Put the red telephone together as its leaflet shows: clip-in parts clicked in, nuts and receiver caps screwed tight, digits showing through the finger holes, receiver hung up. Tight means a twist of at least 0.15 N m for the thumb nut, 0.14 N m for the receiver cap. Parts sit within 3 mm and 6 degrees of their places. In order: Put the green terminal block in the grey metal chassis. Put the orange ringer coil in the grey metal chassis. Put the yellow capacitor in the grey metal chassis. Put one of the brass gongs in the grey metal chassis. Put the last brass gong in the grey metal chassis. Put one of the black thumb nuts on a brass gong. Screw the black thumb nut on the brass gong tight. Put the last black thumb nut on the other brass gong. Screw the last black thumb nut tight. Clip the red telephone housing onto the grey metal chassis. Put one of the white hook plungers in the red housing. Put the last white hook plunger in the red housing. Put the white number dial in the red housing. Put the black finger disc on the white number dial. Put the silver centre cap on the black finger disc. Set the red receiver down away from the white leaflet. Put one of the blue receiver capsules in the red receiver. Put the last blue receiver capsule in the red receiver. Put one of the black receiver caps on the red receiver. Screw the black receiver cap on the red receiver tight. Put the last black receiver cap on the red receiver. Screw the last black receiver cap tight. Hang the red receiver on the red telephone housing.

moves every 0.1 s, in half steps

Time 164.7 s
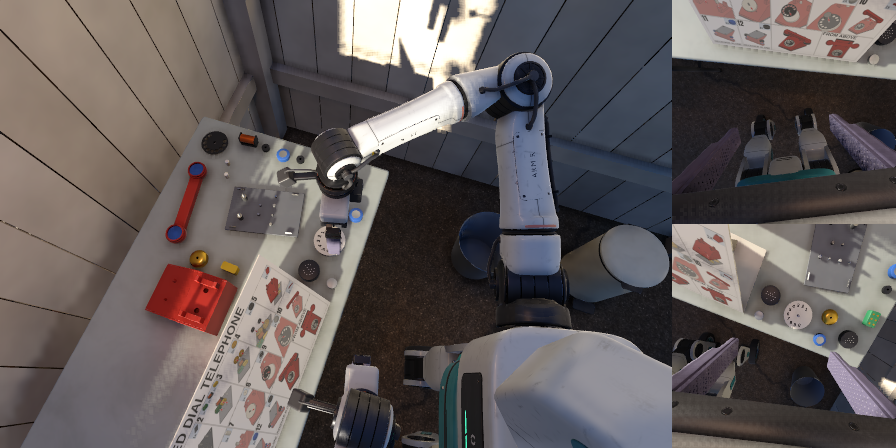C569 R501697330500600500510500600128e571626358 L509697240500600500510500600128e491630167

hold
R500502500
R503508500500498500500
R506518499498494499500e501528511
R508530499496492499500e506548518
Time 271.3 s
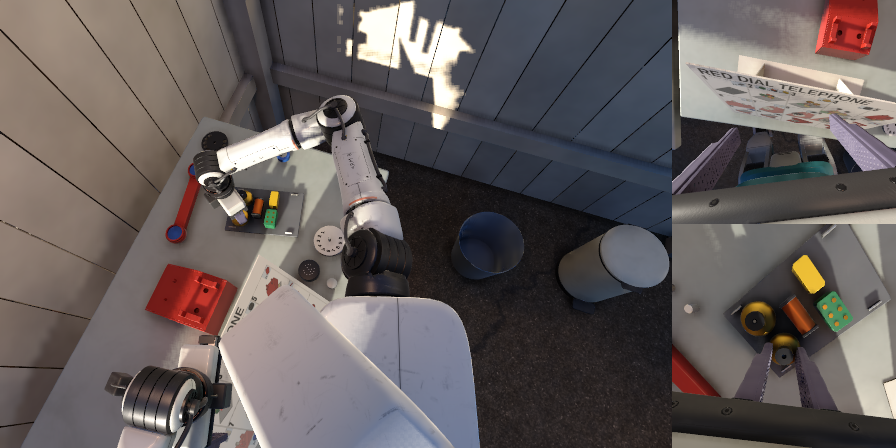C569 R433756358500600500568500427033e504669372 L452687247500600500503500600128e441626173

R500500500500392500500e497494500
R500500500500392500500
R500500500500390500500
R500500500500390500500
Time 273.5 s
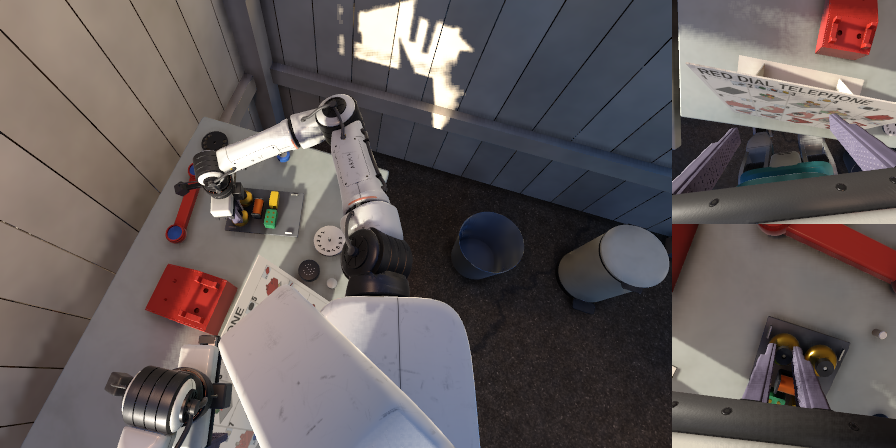C569 R432755358500600500496500600023e504668372 L452687247500600500503500600128e441626173

R500500500500588500500
R500500500500604500500
R500500500500608500500
R500500500500610500500e501494501
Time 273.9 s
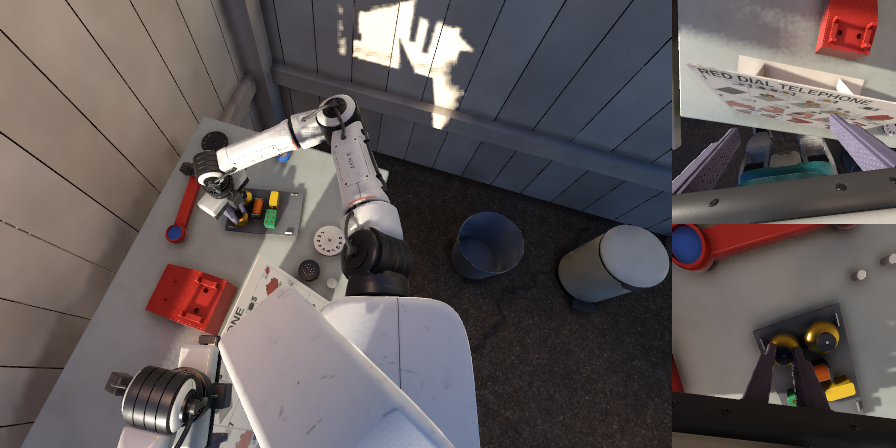C569 R432755358500600500564500577023e504668372 L452687247500600500503500600128e441626173

R500500500500610500500
R500500500499610501500
R500500500499610501500
R500500500500610500500
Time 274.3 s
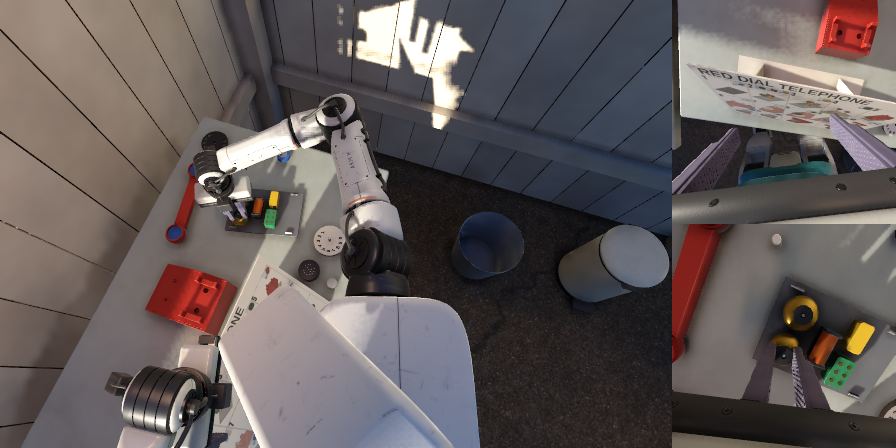C569 R433756358500600500600500505023e504668373 L452687247500600500503500600128e441626173

R500500500500608500500
R500500500499608501500
R500500500499610501500
R499500499500610500500
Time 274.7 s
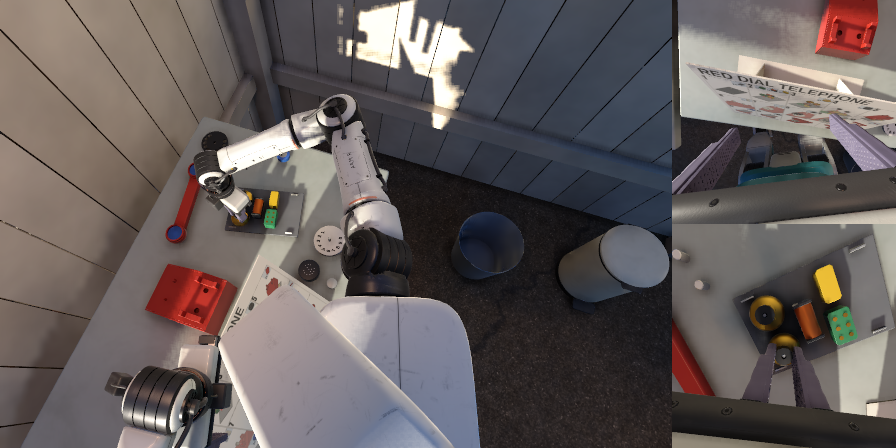C569 R433756358499600500571500430023e504668373 L452687247500600500503500600128e441626173

R499500499500610500500
R499500501500610500500
R499500501499610501500
R499500501499610501500
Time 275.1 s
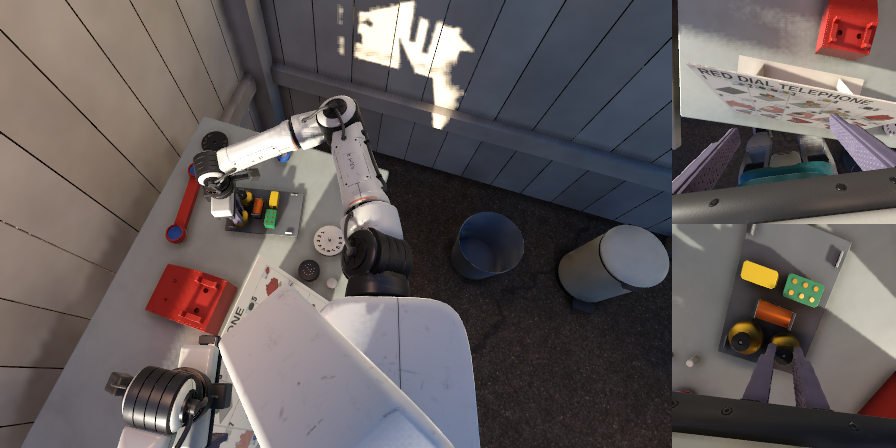C569 R433756358500600500507500400023e504669372 L452687247500600500503500600128e441626173

R499500501500608500500
R499500501500608500500
R499500501500610500500e501494501
R500500500500610500500
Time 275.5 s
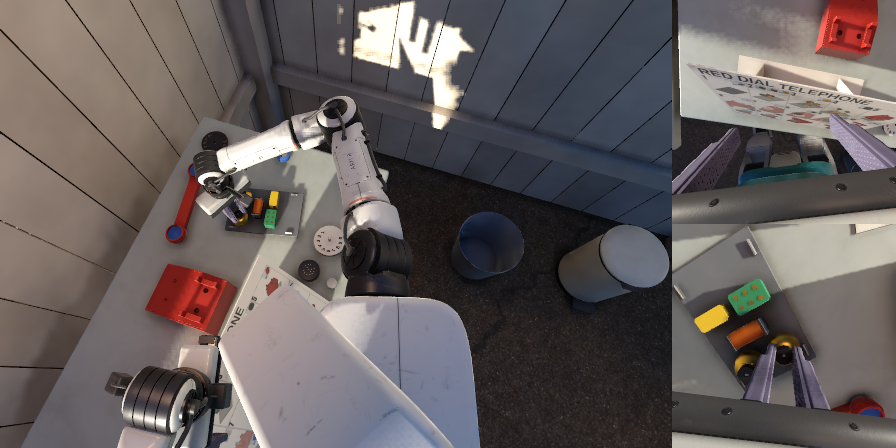C569 R432756358500600500424500435022e504669372 L452687247500600500503500600128e441626173

R500500500500610500500
R500500500500610500500
R500500500500610500500
R500500500500610500500
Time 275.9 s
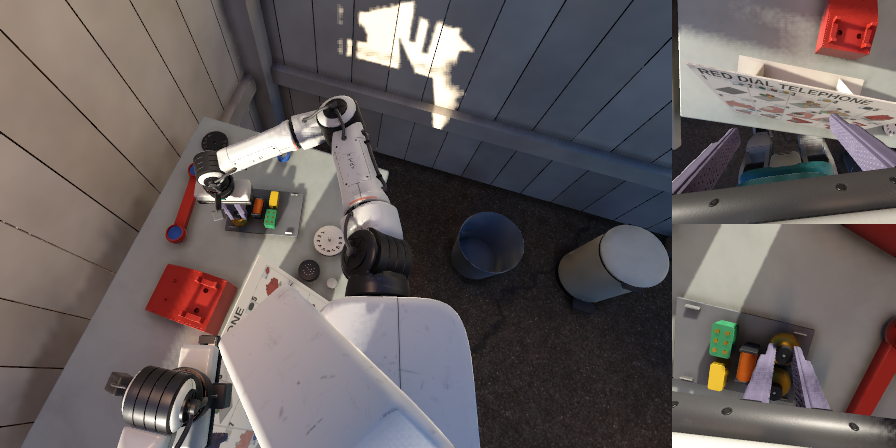C569 R433756358500600500401500512022e504669372 L452687247500600500503500600128e441626173

R500500500500608500500
R500500500500608500500
R500500500500602500500
R500500500500564500500
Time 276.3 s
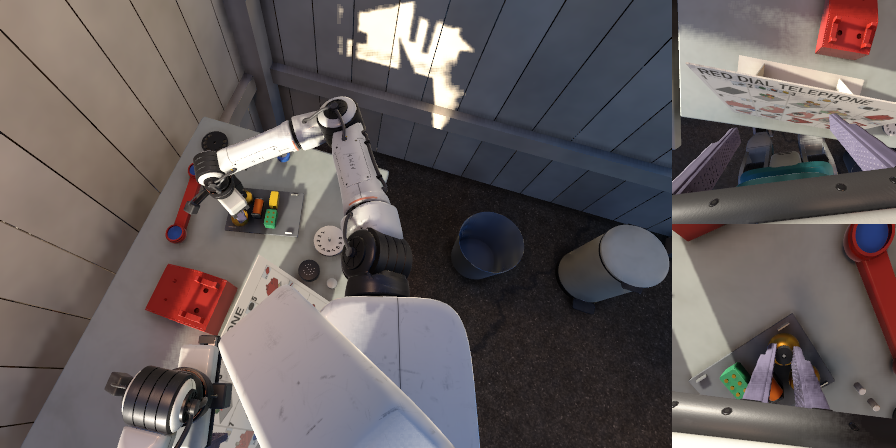C569 R433756358500600500440500580022e504669372 L452687247500600500503500600128e441626173

R499500501500522500500
hold
hold
R500500500500500500511
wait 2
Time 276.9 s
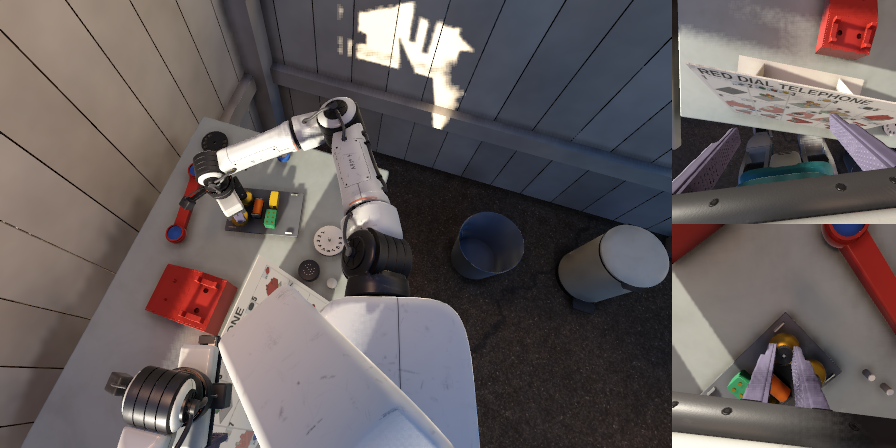C569 R433756358500600500448500586022e504670372 L452687247500600500503500600128e441626173

hold
hold
hold
R500500500500476500500
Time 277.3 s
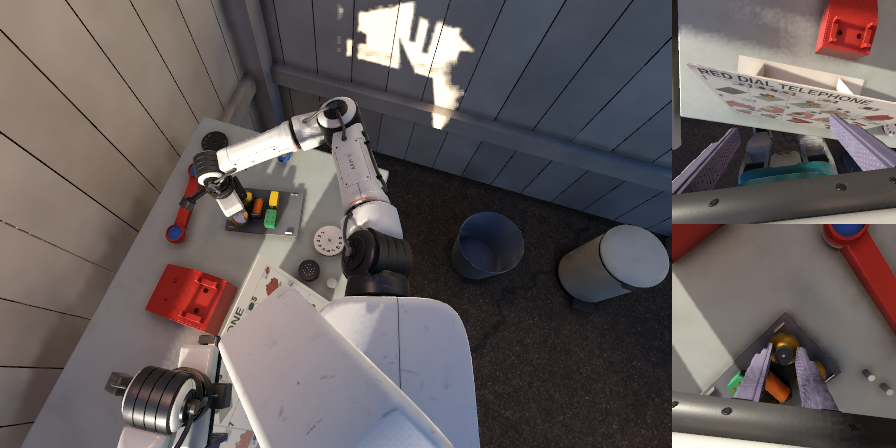C569 R433756358500600500446500584033e504670372 L452687247500600500503500600128e441626173

R500500500500436500500
R500500500500408500500
R500500500500398500500
R500500500500396500500
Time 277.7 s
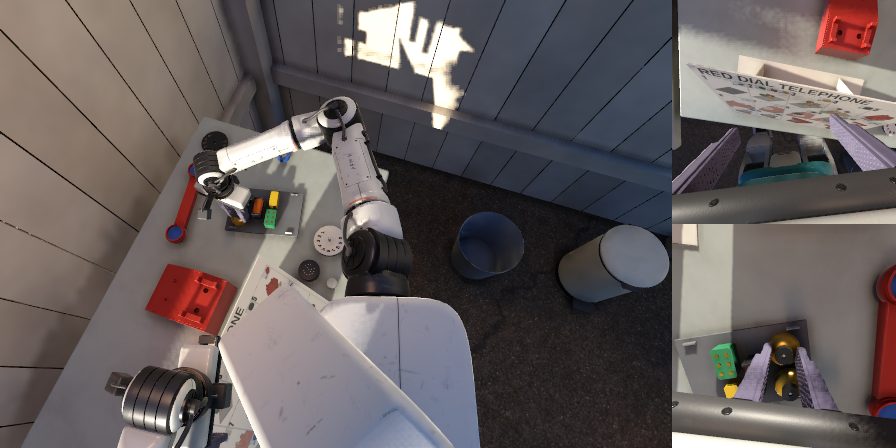C569 R433756358500600500405500531033e504669372 L452687247500600500503500600128e441626173

R500500500501396501500
R500502500501396501500
R500502500500396500500
R500500500500396500500
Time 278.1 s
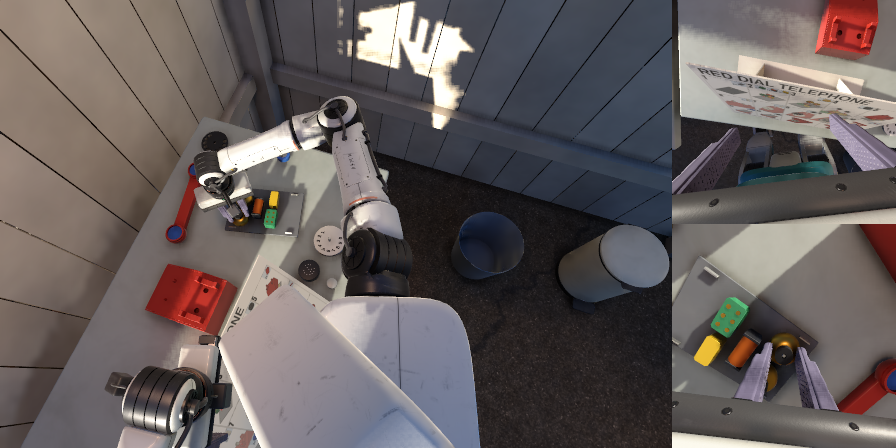C569 R432756358499600500411499455033e504669372 L452687247500600500503500600128e441626173

R500500500500396500500e499490501
R500500500501398499500
R499498501501398499500
R500500500500396500500
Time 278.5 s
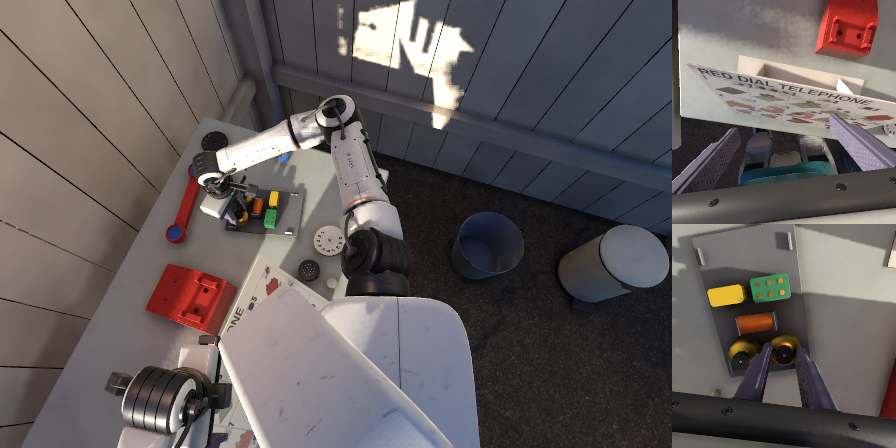C569 R432756358500600500460500409033e503668372 L452687247500600500503500600128e441626173

R500500500500396500500
R501500499500396500500
R500500500500396500500
R500500500500398500500
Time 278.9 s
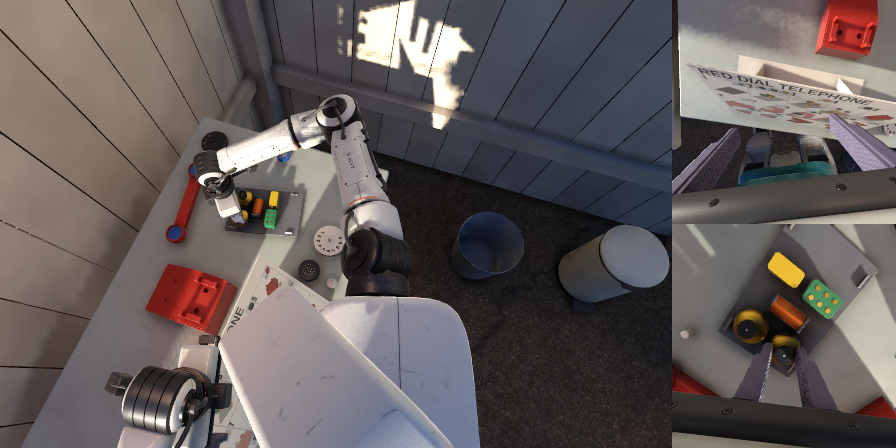C569 R432756358500600500537500407033e504668372 L452687247500600500503500600128e441626173

R500500500500398500500
R500500500500396500500
R500500500500396500500
R500500500500396500500
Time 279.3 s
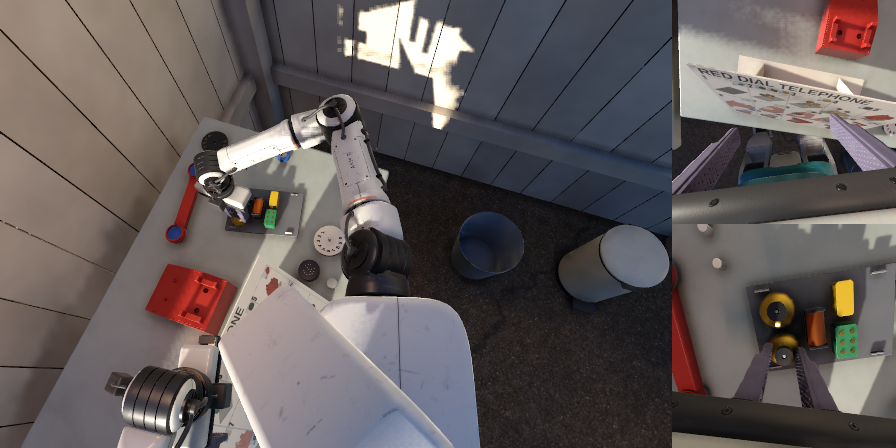C569 R432756358499600500592500460033e504668372 L452687247500600500503500600128e441626173

R500500500500396500500
R500500500501398501500
R500500500503398500500
R500500500501396499500
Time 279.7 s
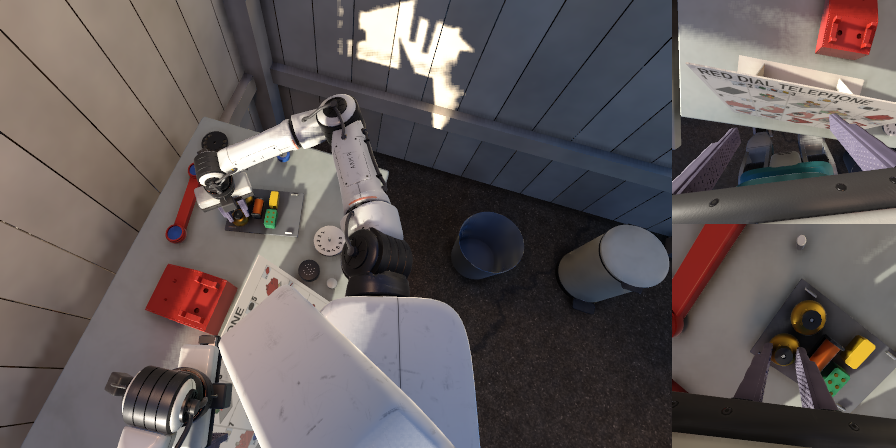C569 R433756358499600501589500545033e504668373 L452687247500600500503500600128e441626173

R500500500500396500500
R500500500500420500500
R500500500500462500500
hold
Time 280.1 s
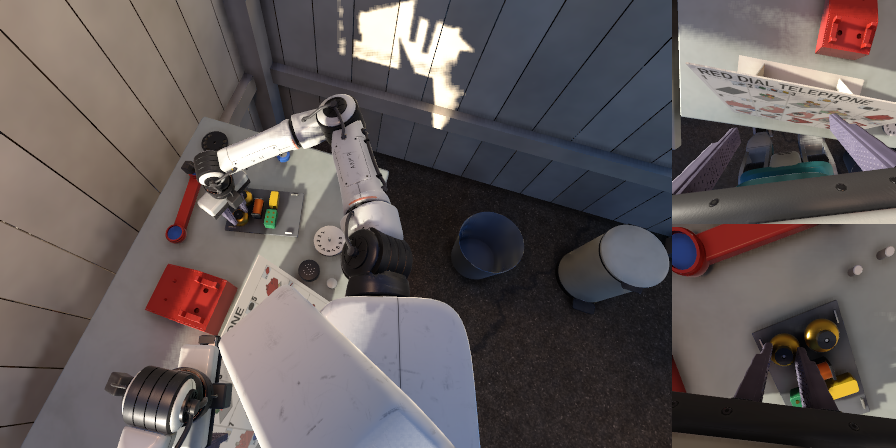C569 R432756358499600500560501580033e504668373 L452687247500600500503500600128e441626173

hold
R500500500500500500485
hold
hold
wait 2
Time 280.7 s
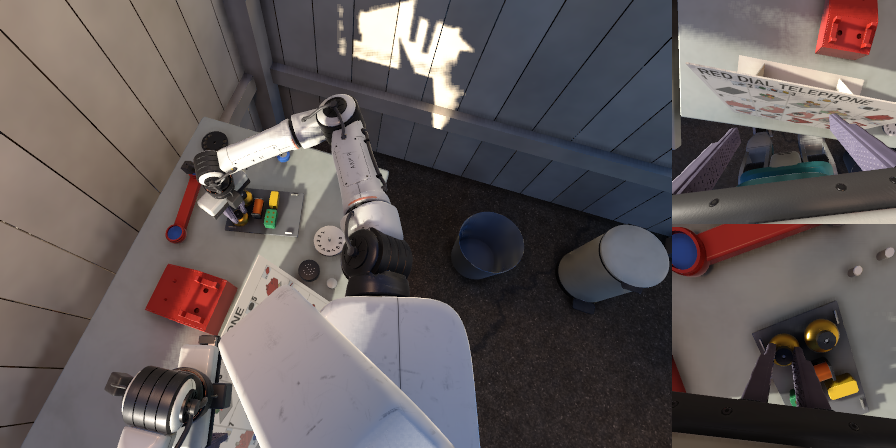C569 R432756358499600500559500580024e504668372 L452687247500600500503500600128e441626173

hold
R500500500500524500494
R500500500500566500500
R500500500500594500500
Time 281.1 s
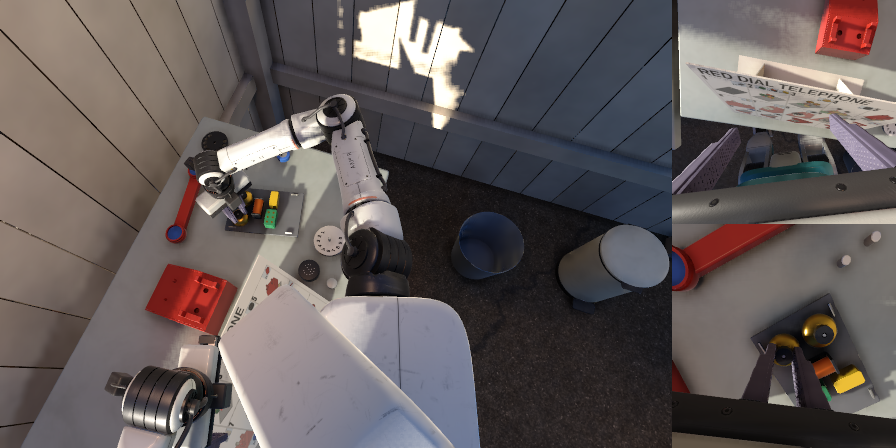C569 R432756358499600500576500565024e504668372 L452687247500600500503500600128e441626173

R500500500500602500500
R500500500500602500500
R500500500500604500500e497496500
R500502500499604501500
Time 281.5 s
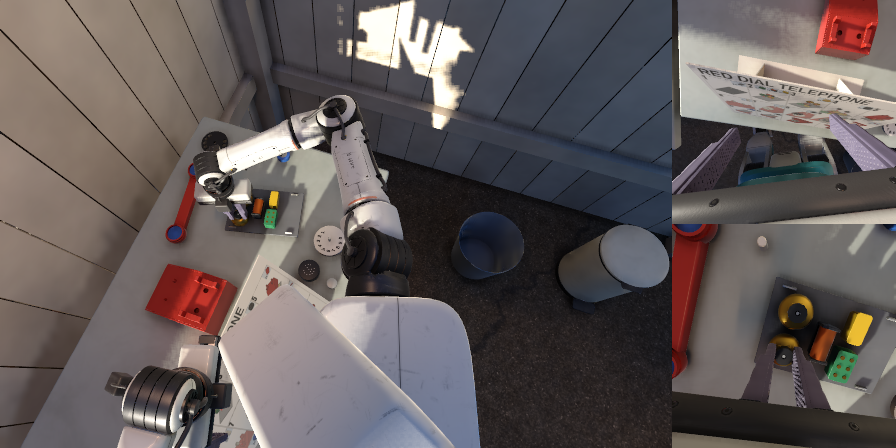C569 R433756358500600501600500493024e504668372 L452687247500600500503500600128e441626173

R499502499499604501500
R499502499499604501500
R499502499499604501500
R499502499499604501500
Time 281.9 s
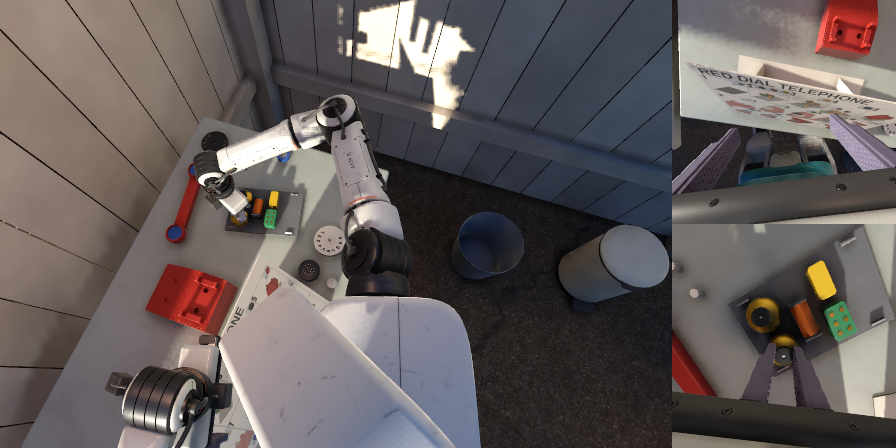C569 R433756358500600500572500431024e504668372 L452687247500600500503500600128e441626173

R499502499499604501500
R497502500499604501500
R497502500500604500500
R497502500500604500500
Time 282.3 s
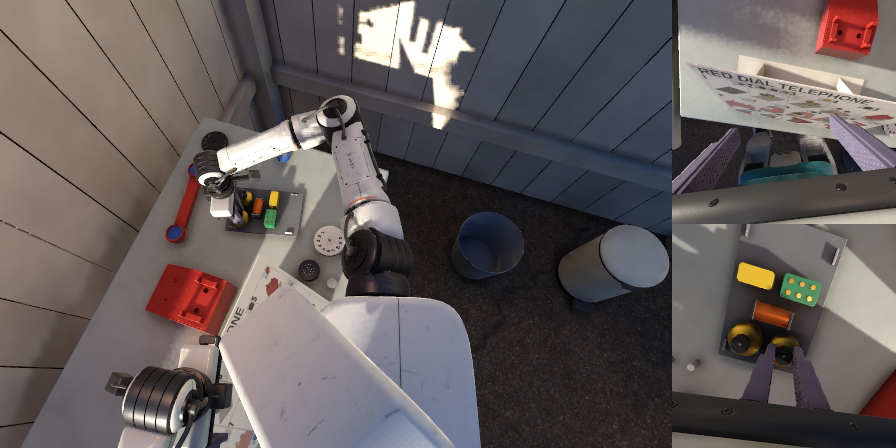C569 R433756358500600500492500400024e504669372 L452687247500600500503500600128e441626173

R499502501501602501500
R499502501501602501500
R499502501499604501500
R499502501499604501500
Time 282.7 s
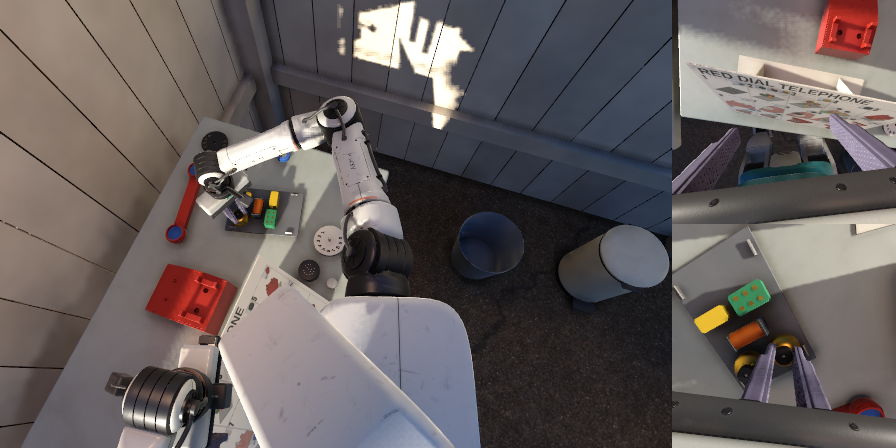C569 R433756358500600500425500434024e504669372 L452687247500600500503500600128e441626173

R499502501500604500500e497498500
R499502501500604500500
R499502501500604500500
R499502501500604500500
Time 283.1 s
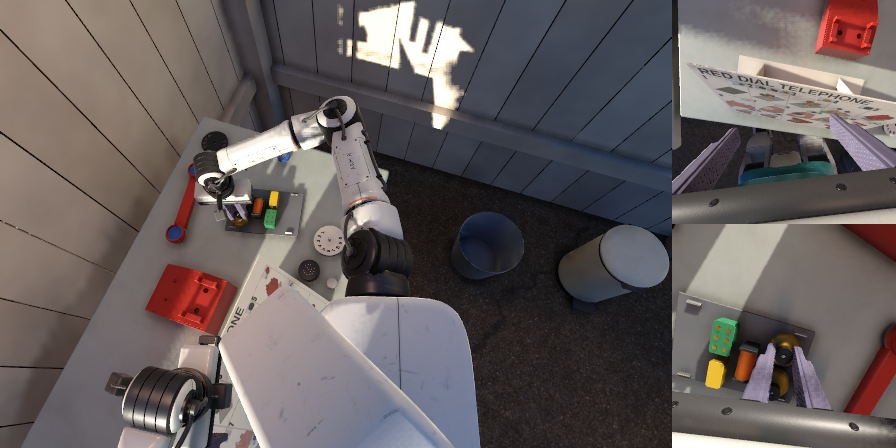C569 R433756358500600500400500507024e504669372 L452687247500600500503500600128e441626173

R499502501500604500500
R499502501500604500500
R500502500499604501500
R499502499499582501500
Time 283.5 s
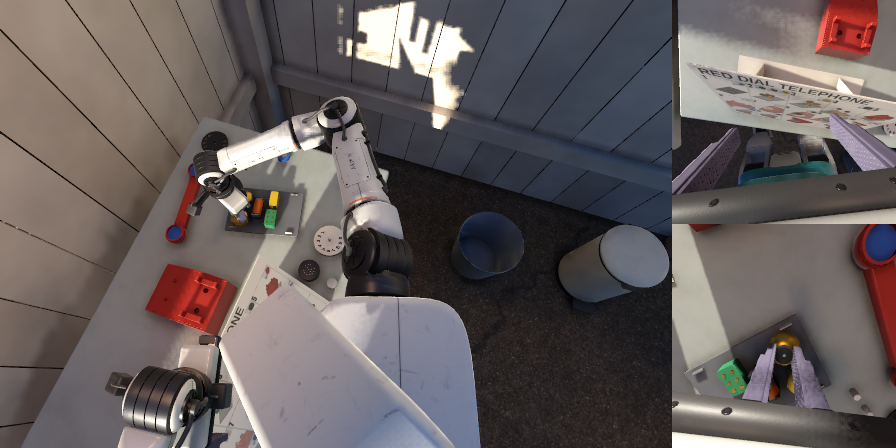C569 R433756358500600500434500575022e504669372 L452687247500600500503500600128e441626173

R499502499500542500500
hold
hold
R499502501500502500515
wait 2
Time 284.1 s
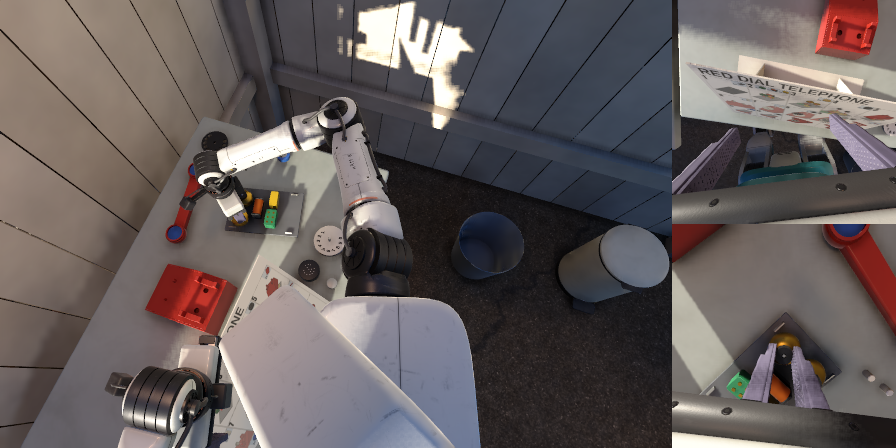C569 R433756358500600500448500585022e504670372 L452687247500600500503500600128e441626173

hold
hold
hold
hold
hold
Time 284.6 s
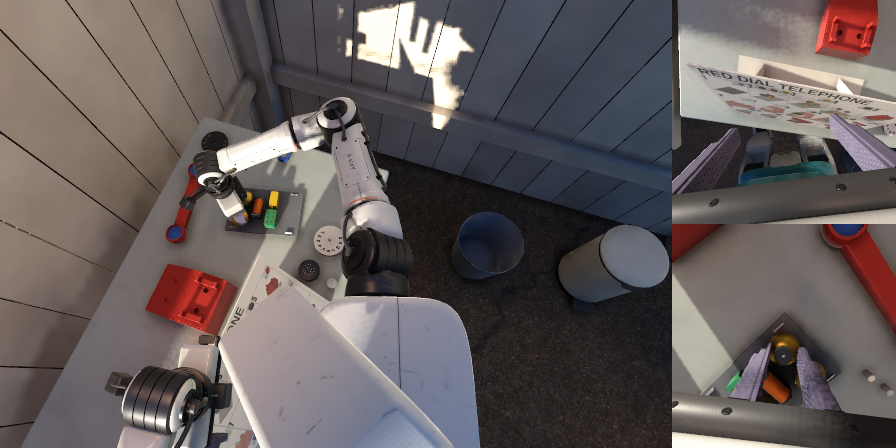C569 R432756358500600500448500586037e504670372 L452687247500600500503500600128e441626173

R498472493500490500500
R496446483500478500540
R491438462500458500540
R487446443500440500540
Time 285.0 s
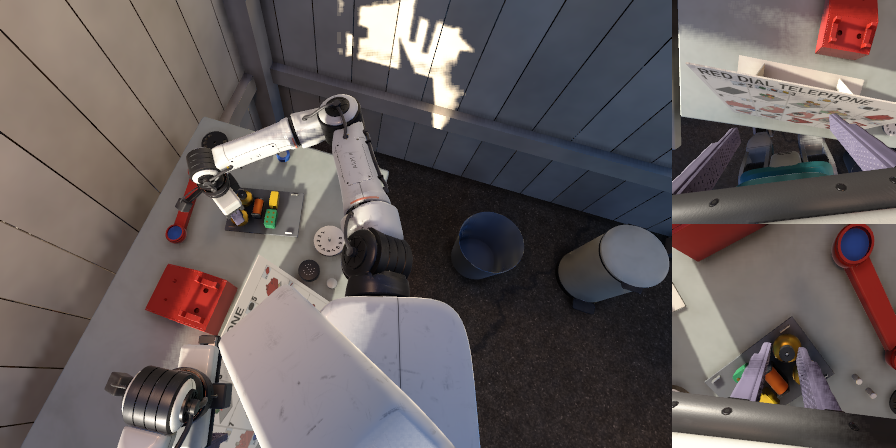C569 R432749356500600500438500579037e504668372 L452687247500600500503500600128e441626173

R483456436500434500540
R484464437500432500540e466508490
R484468440500432500540e464508489
R486472441501432499540e463510488
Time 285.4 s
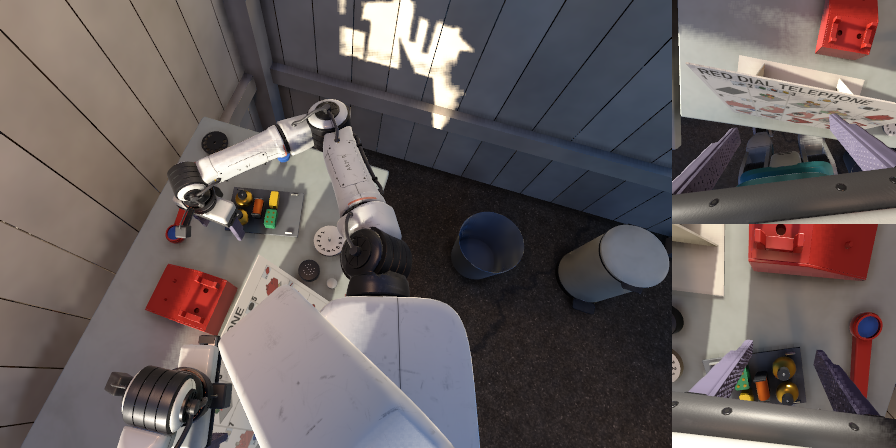C569 R428738340499600500405499533098e497670371 L452687247500600500503500600128e441626173

R487476443501434499523e460510485
R486476444499434499500e461514484
R486476444499432499500e462516482
R484478443500432500500e461512481
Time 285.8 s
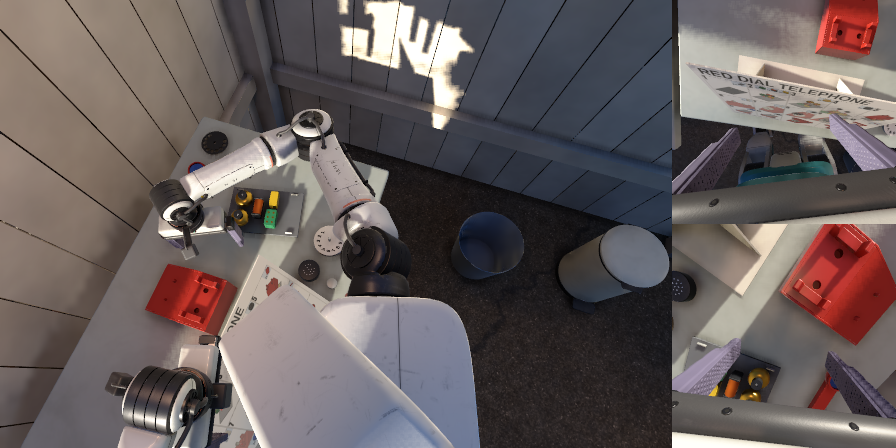C569 R425733329500600500401500488121e488673367 L452687247500600500503500600128e441626173

R484478440500434500500e457504479
R486478438500434500500e455506475
R484478437500432500500
R484480434499432499500
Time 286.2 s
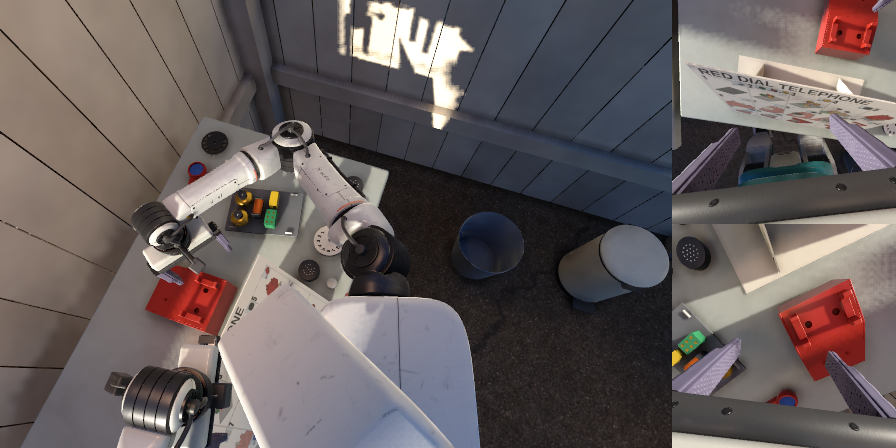C569 R421728314500600501424500435121e478674361 L452687247500600500503500600128e441626173

R482484427499432499500
R481492423500436500500e446494462
R484516440500452500500e462490474
R490536464499468501500
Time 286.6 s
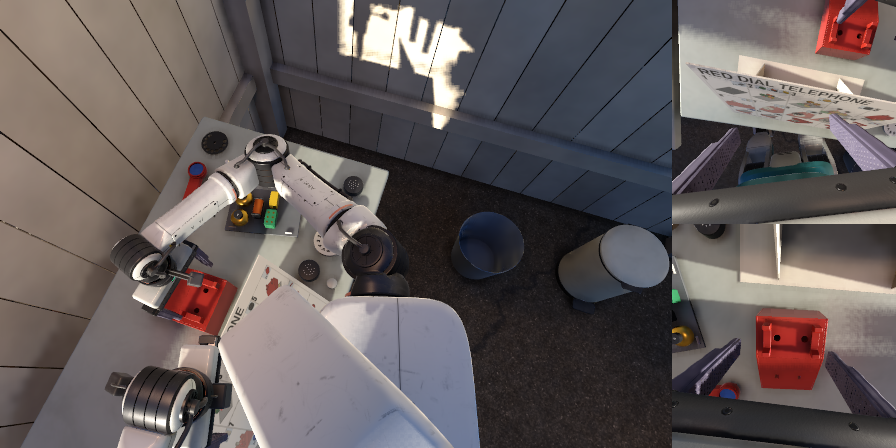C569 R418727299501600501461501408121e467674353 L452687247500600500503500600128e441626173

R495530485499484501500
hold
hold
hold
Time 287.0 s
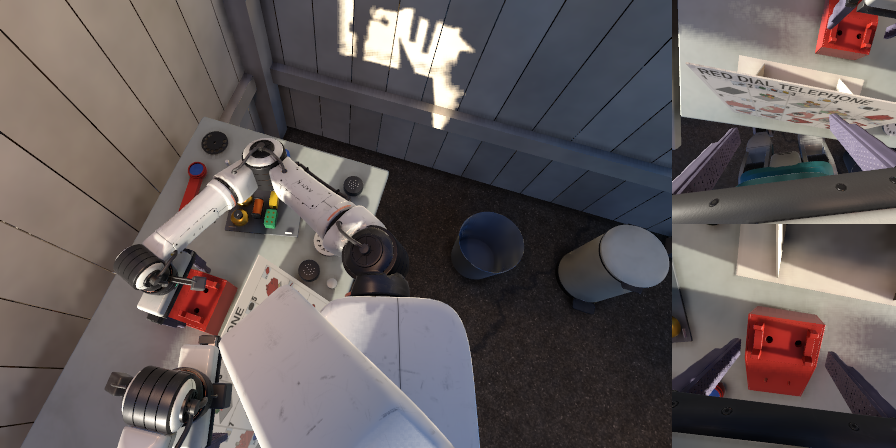C569 R417731297500600500467500405121e466675352 L452687247500600500503500600128e441626173

R501518501
R501536501
R501538501
R500532500
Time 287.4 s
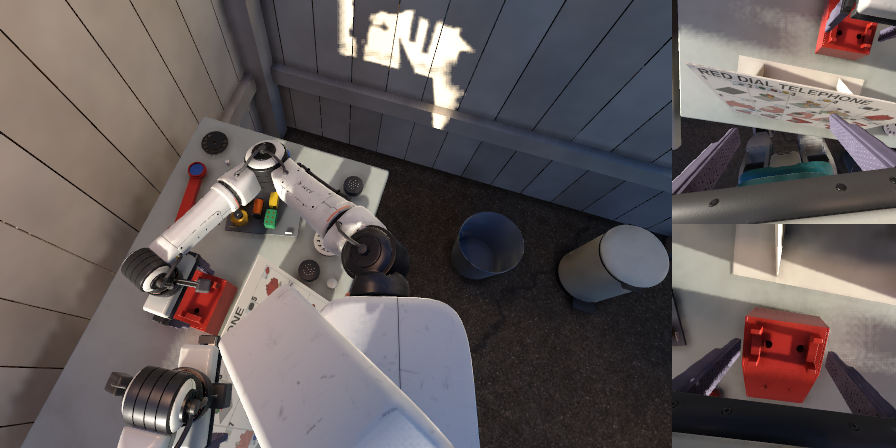C569 R417737297500600500467500406121e467677353 L452687247500600500503500600128e441626173

R500528500
R501524499
R501518499
R500516500
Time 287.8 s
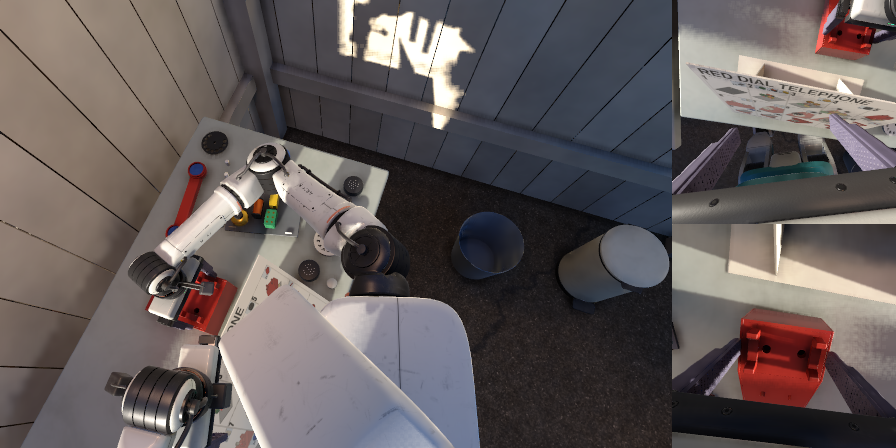C569 R417742297500600500467500406121e468679352 L452687247500600500503500600128e441626173

hold
hold
R499498499500500500460
R500500500500500500460
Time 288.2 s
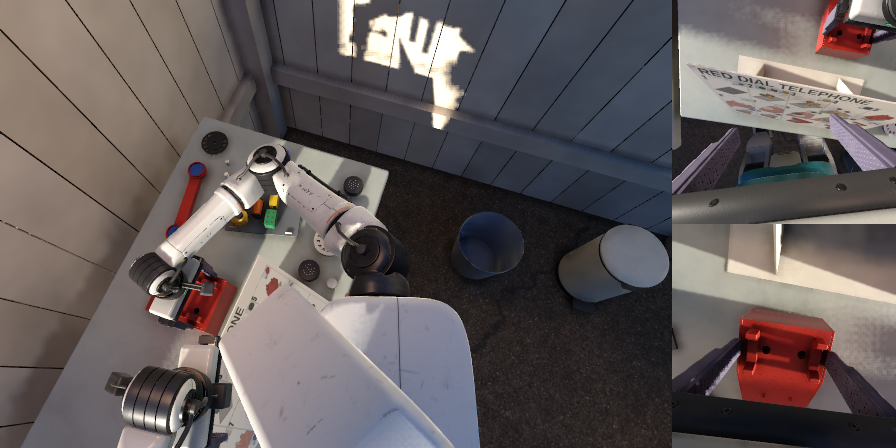C569 R417743297500600500467500406121e468679352 L452687247500600500503500600128e441626173

R500500500500500500460
R500500500500500500460
R500500500500502500490
R500500500500500500490
R500500500500500500490
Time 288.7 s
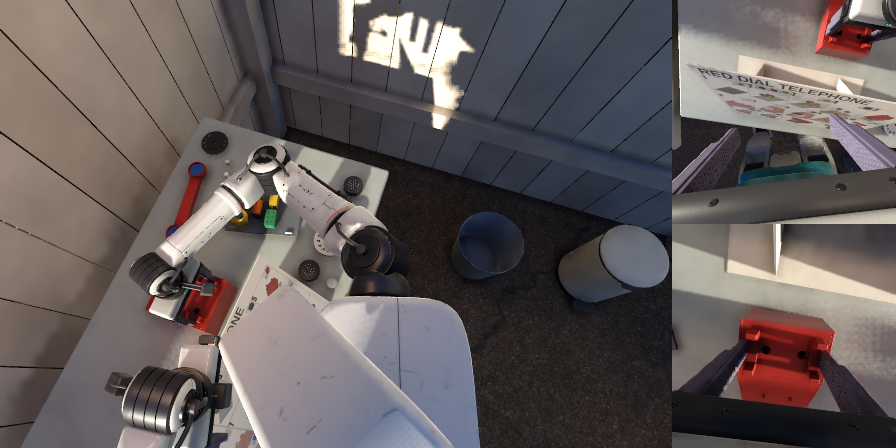C569 R417743297500600500467500406101e468680352 L452687247500600500503500600128e441626173

hold
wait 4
R500474500500490500500
R500448503500476500500
R503438511499458501500
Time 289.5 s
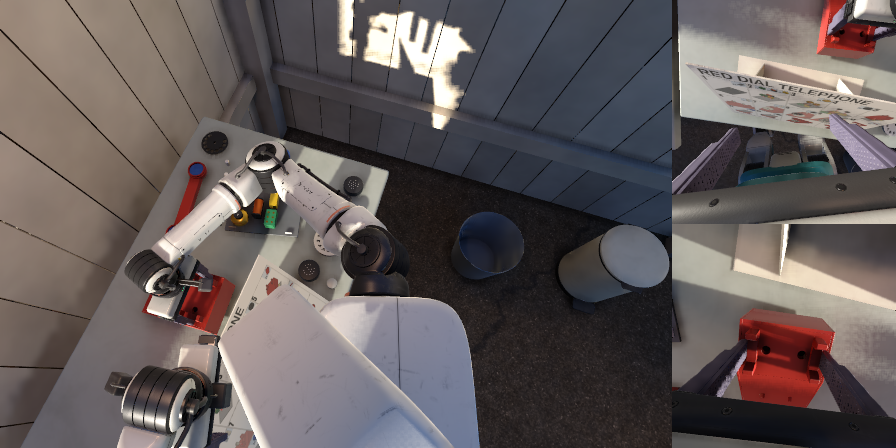C569 R417739297500600500472500404101e468677353 L452687247500600500503500600128e441626173

R507440519500440500500
R508446526500434500500
R510454531500434500500
R510464533500432500500
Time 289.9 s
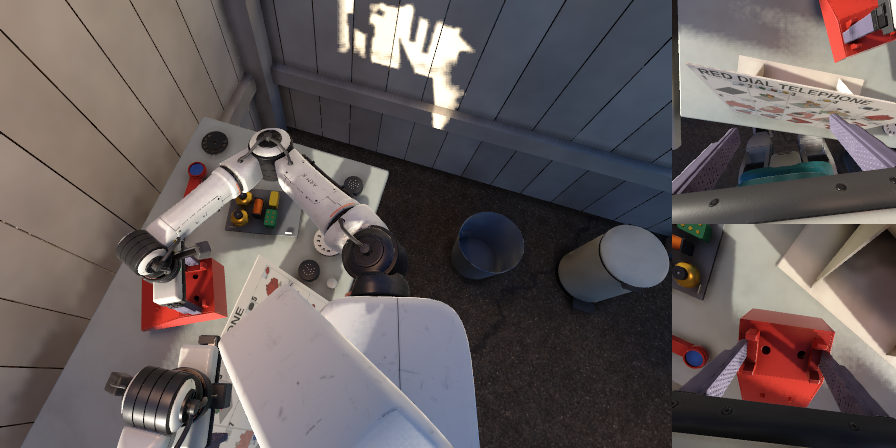C569 R419726303500600499522499403101e470671357 L452687247500600500503500600128e441626173

R512470535500432500500
R513474536500432500500
R512478538501432501500
R512482538501434501500
